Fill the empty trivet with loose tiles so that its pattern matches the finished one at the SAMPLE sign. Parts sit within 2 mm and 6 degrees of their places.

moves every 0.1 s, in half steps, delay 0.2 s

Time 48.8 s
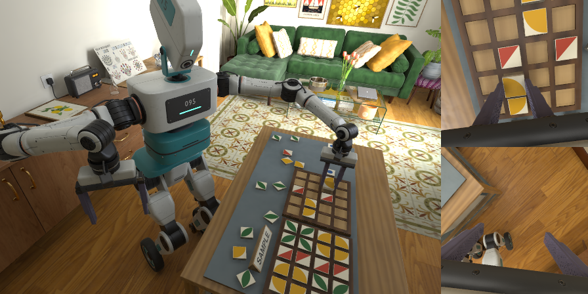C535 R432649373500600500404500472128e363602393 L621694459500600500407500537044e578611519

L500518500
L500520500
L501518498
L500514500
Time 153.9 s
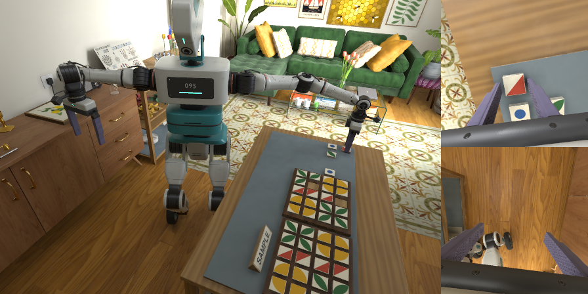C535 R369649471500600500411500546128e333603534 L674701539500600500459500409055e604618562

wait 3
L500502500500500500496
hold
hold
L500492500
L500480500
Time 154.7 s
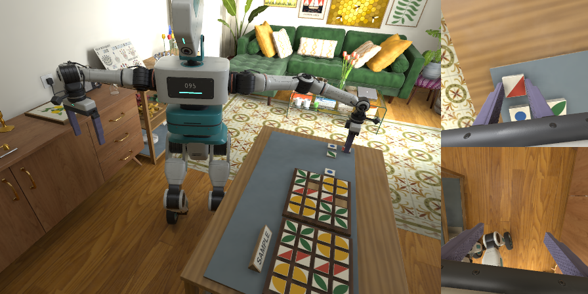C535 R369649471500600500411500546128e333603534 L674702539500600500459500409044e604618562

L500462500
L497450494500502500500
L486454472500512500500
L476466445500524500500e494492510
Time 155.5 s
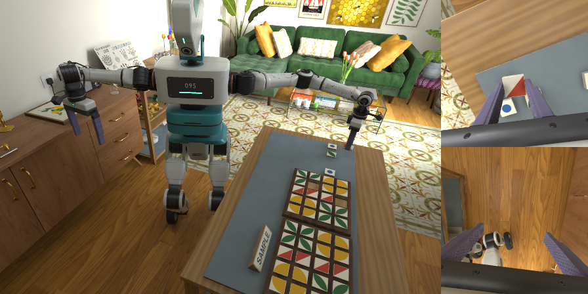C535 R369648471500600500411500546128e333602534 L664689518501600500432501426044e604614564

L443502376499554502500e513498448
L443500376499554502500e512494438
L443500376500556500500e510498430
L444498375500556500500
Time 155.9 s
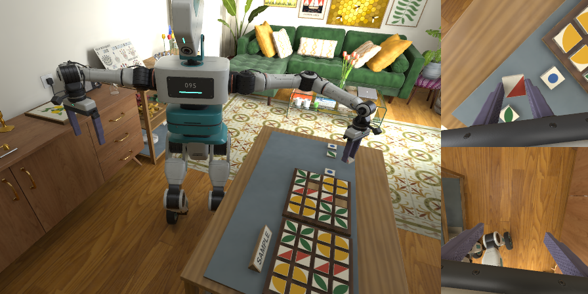C535 R369649471500600500411500546128e333603534 L653690494500600500411500455044e606613552

L445500377499554502500
L445500377499554502500
L445504377498554499500
L444508379498552499500
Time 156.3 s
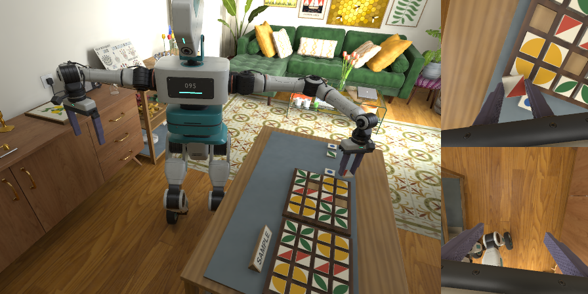C535 R369649471500600500411500546128e333603534 L640690464500600501400500501044e607612533

L451512390498548499500e476500404
L459514409498540499500e474498412
L473514441500526500500
L487510470498514499500
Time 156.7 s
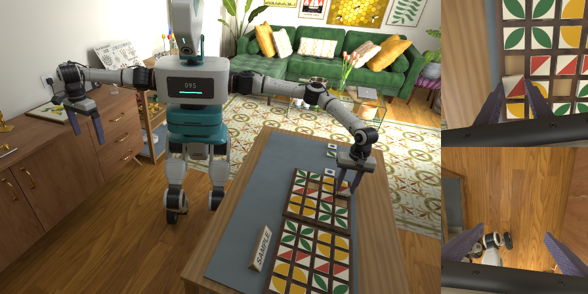C535 R369649471500600500411500546128e333602534 L630693442500600501406500534044e602612512

L497506489
L499502497
hold
L500500500
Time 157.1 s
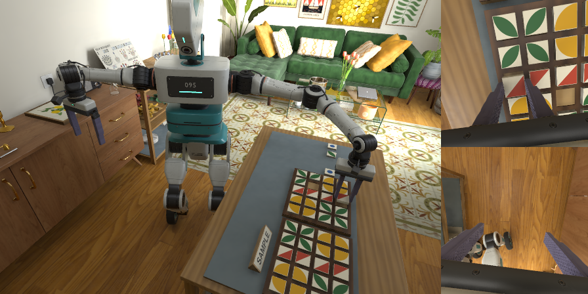C535 R369649471500600500411500546128e333602534 L629694439500600500407500537044e600613508

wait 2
L500508500
L500516500500502500500
L500518500
L500518500
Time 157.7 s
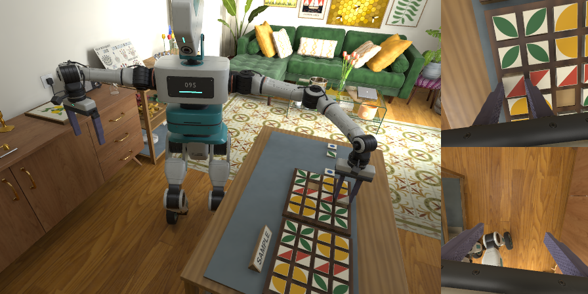C535 R369649471500600500411500546128e333602534 L629695439500600500407500537044e600613508

L500514500
L501510498
hold
hold
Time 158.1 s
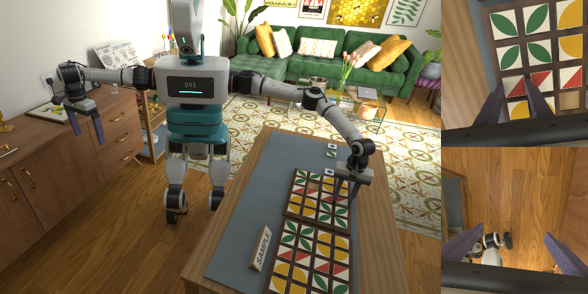C535 R369649471500600500411500546128e333602534 L629699439500600500408500538044e600614507

hold
L500500500500500500510
L500500500500500500503
hold
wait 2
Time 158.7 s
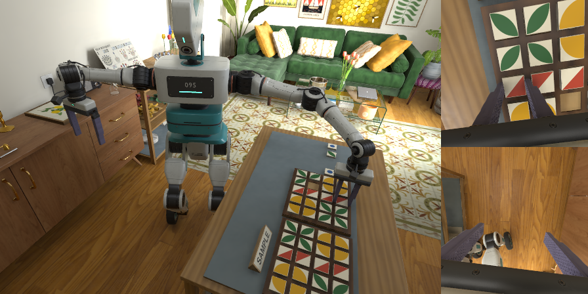C535 R369649471500600500411500546128e333602534 L629699439500600500408500538044e600615507

hold
hold
L500492500
L499482502
L499472502
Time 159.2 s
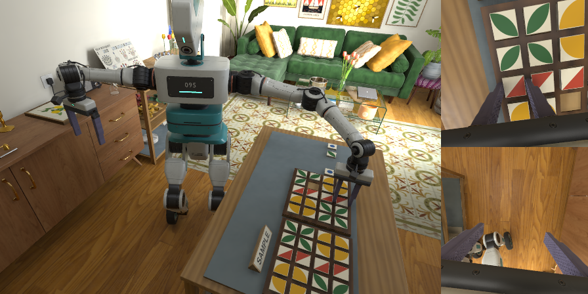C535 R369649471500600500411500546128e333602534 L629699439500600500408500538047e600614507

L502470508500500500508
L508478530
L514490556
L521496590
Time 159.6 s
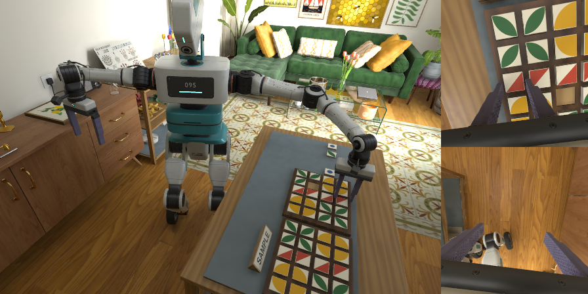C535 R369649471500600500411500546128e333602534 L630693444501600500408501538047e602612511

L528498614502502501500
L530498627
L529500628e507504619
Re499506497 L531502629502502501500e499510616
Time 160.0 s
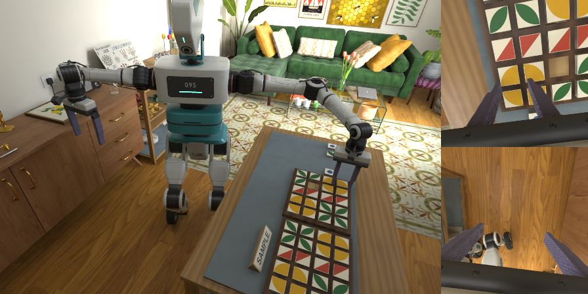C535 R369649471500600500411500546128e333602534 L635692465501600500408501539055e607611534

L531502629e491512607
L529504628501502503500
L531506629
L530508627500502500500
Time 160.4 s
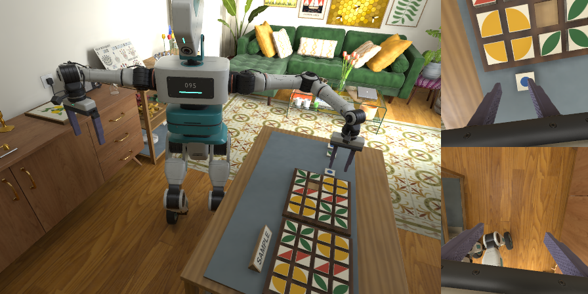C535 R369649471500600500411500546128e333603533 L642693497500600500409500540055e605613558

L529512624e470502577
L525512608502502501500e474510559
L521512585502502501500
L513508555
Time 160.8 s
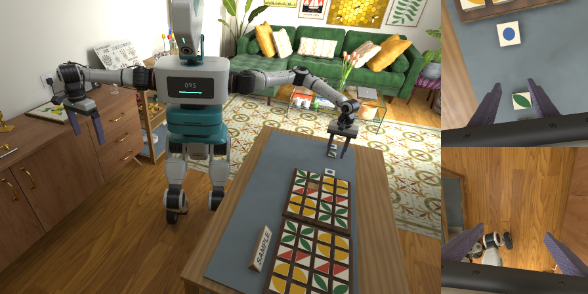C535 R369649472500600500411500546128e333603533 L648695522500600500409500542055e599614576

L507504529
L503500511
L501500503
hold
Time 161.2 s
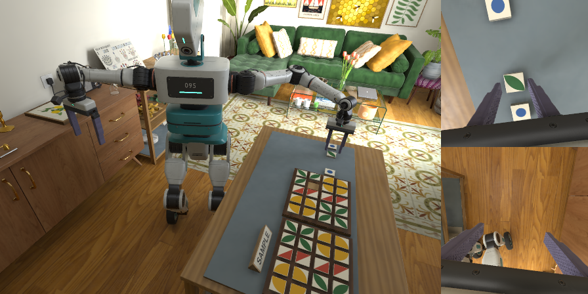C535 R369649471500600500411500546128e333603533 L649696528500600500409500542055e597614579

hold
L501514498
L499526497
L499528497
L500522500500500500486
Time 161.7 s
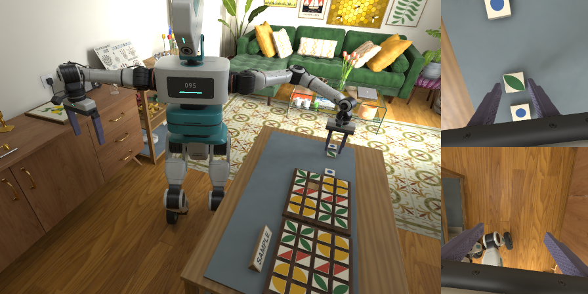C535 R369649471500600500411500546128e333603533 L649699527500600500409500542055e597614579

L500514500
L500506500
L500502500
hold
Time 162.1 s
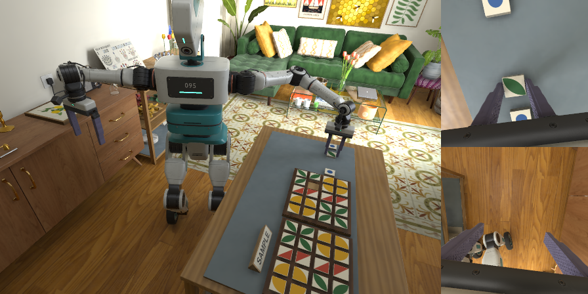C535 R369649471500600500411500546128e333603533 L649702527500600500409500542044e598615578

hold
L500502500500500500496
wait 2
L500492500
L500480500
L500464500e496496507
L496454495e495492509
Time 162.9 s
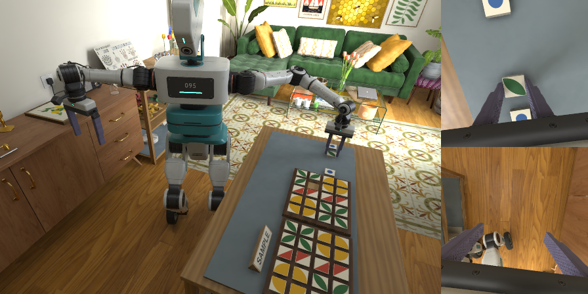C535 R369649471500600500411500546128e333603533 L649700527500600500409500542044e597614578

L484458475e500494500
L467470452
L450484422500498500500
L436494405
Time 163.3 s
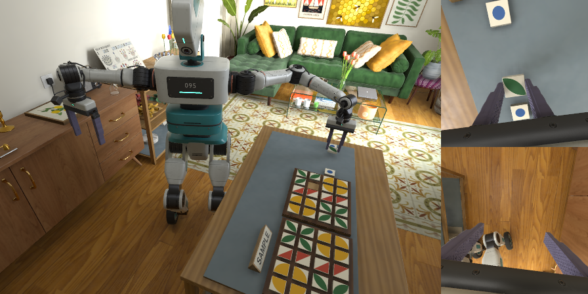C535 R369649471500600500411500546128e333603533 L646692522500600500409500542044e597613578

L428498395500498500500e522502453
L427500393499496502500e524504445
L428500391e525504431
L427500393499498502500e523502426
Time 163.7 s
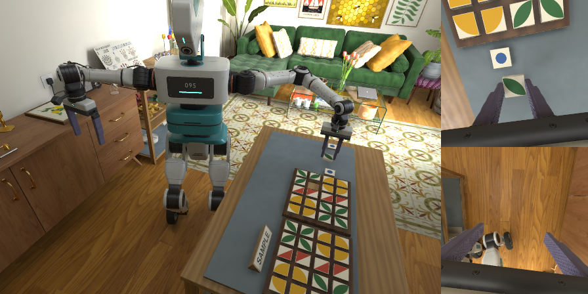C535 R369649471500600500411500546128e333603533 L631691500501600500408500540044e602612568

L427502393e521500418
L428504395498498499500e517498413
L436506405e510500416
L446508420499498502500
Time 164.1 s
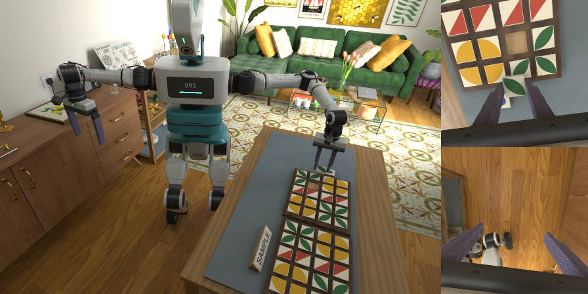C535 R369649471500600500411500546128e333603533 L615691477501600501408500538044e607612550

L465510448499498502500
L482510474
L493508492
hold
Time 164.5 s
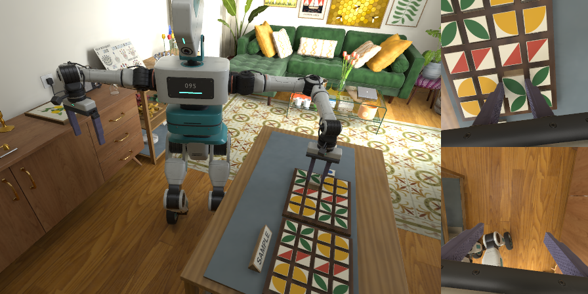C535 R369649471500600500411500546128e333603533 L607694464500600500407500537044e607612538

hold
L502500501
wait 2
L500508500
L500516500
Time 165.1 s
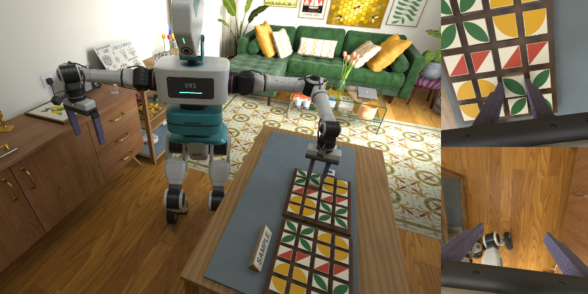C535 R369649471500600500411500546128e333603533 L607694464500600500407500537044e607612538

L500518500
L500516500
L500514500
L500510500
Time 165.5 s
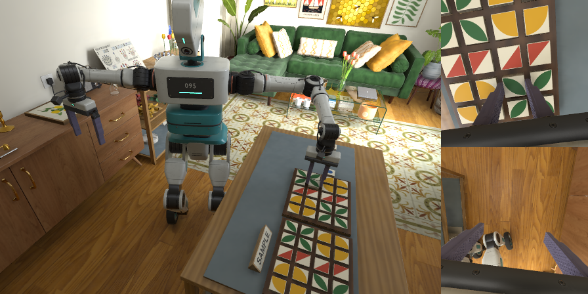C535 R369649471500600500411500546128e333603533 L607698464500600500407500537044e607612537

L500506500
hold
L500500500
hold
L500500500500500500510
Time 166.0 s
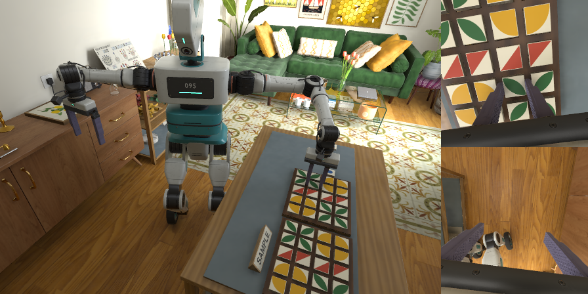C535 R369649471500600500411500546128e333603533 L607699464500600500407500537044e607612537

L500500500500500500503
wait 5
L500492500
L500480500
L502462501
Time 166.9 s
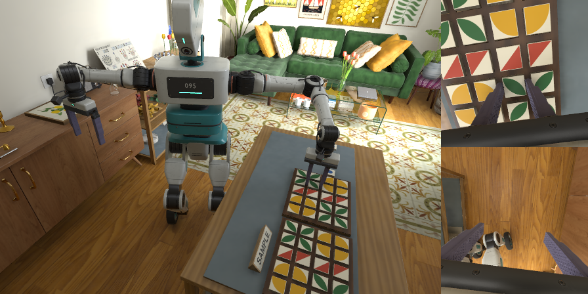C535 R369649471500600500411500546128e333603533 L607699464500600500407500537047e607612537

L503450504500500500540
L509444521500500500540
L519444540500500500540
L529444562500500500540
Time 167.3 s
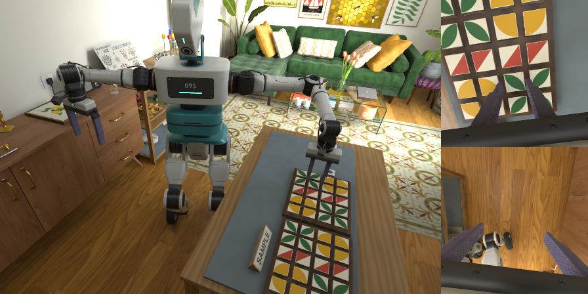C535 R369649471500600500411500546128e333603533 L608689466500600500407500537047e607612541

L538446579500500500526e490508575
L543454586e487514577
L542464585502500501500e484512574
L536478575
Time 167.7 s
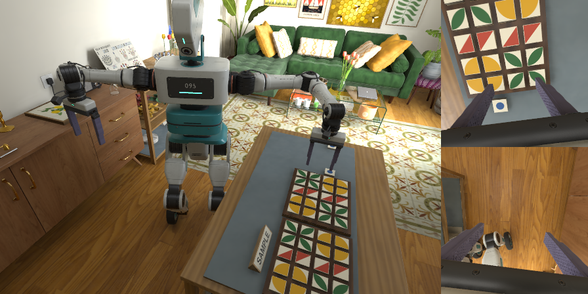C535 R369649471500600500411500546128e333603533 L616677482500600499407501537090e605613557

L528488561
L518496538
L510500519
hold
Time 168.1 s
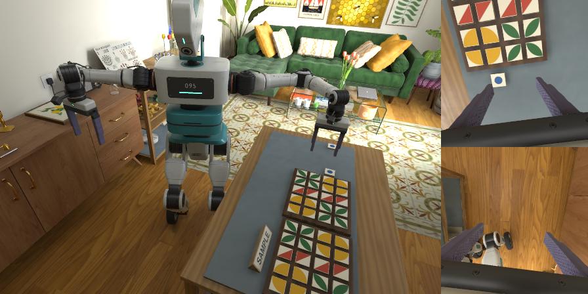C535 R369649471500600500411500546128e333603533 L621673495500600499407500537090e602614568

hold
L500500500
hold
hold
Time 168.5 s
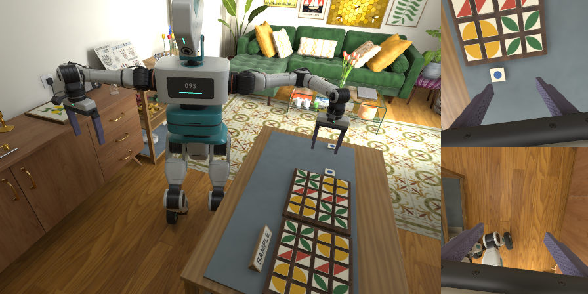C535 R369649471500600500411500546128e333603533 L622674496500600500407500537090e602614568

hold
hold
hold
hold
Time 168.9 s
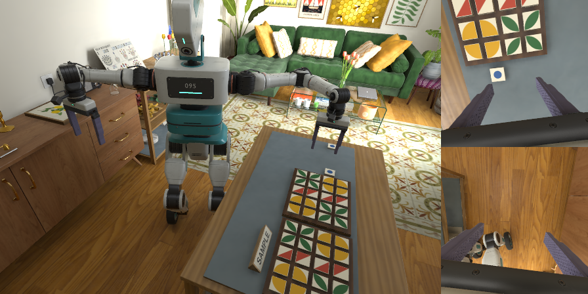C535 R369649471500600500411500546128e333603533 L622674496500600500407500537090e602614568

hold
hold
hold
hold
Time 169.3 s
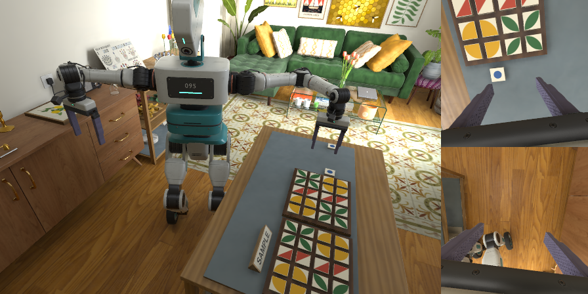C535 R369649471500600500411500546128e333603533 L622674496500600500407500537090e602614568

done
